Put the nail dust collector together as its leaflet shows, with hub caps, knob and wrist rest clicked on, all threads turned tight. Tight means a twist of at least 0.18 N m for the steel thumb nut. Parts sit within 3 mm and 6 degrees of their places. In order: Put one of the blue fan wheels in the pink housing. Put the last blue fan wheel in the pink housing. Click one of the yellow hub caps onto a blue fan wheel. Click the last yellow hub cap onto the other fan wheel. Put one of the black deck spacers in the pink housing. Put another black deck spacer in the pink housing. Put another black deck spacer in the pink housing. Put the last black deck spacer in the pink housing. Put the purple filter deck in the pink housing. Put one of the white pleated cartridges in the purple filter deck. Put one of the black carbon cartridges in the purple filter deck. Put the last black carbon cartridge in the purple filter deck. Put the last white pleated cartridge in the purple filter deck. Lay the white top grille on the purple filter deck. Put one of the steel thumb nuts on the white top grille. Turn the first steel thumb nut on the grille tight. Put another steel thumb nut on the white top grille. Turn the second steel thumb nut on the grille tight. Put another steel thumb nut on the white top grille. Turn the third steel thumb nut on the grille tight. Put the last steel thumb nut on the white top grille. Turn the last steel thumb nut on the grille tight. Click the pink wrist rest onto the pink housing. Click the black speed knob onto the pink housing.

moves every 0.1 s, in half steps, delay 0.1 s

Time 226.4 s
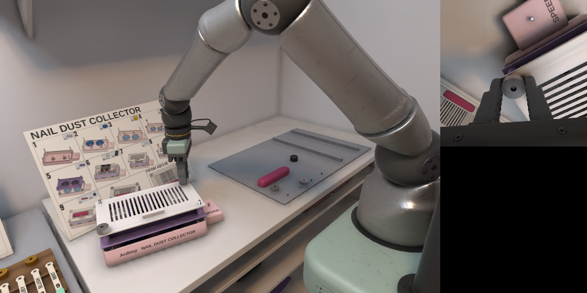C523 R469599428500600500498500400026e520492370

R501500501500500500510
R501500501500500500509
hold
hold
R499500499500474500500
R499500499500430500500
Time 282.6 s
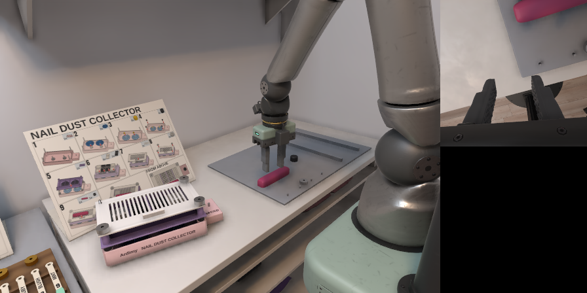C523 R537597438499600500578500563041e564469387

R578520555501406499500
R575522553501406499500
R566530545501422499500
R552540536501442499500
R532546525501466499500
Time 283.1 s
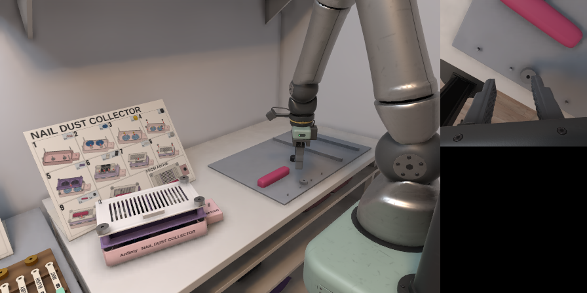C523 R557604451500600500508500600041e563472401

R517546512
R507530504
hold
hold
hold
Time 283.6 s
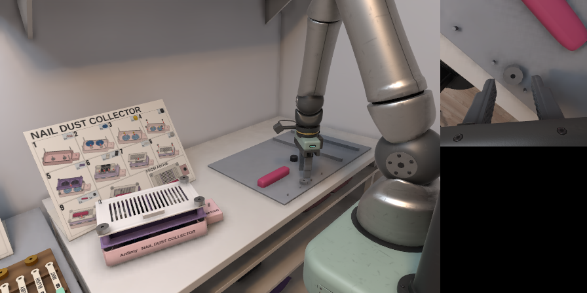C523 R560611454500600500498500600041e560475408

hold
R501518499
R500536500e479518534
R500540500e481522538
R500532500e491518531
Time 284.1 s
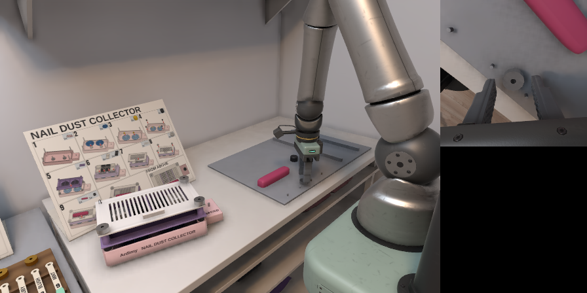C523 R560618454500600500498500600041e557478413

R500518500499500501500
hold
hold
R500500500500500500460
hold
